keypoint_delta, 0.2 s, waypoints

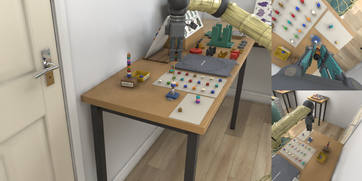R 166 375 1116, 0 100 0, -7 0 -100, 16. Base. Camera 569, 0 43 90, 100 1 0

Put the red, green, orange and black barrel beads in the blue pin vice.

R498510503499499496500500506
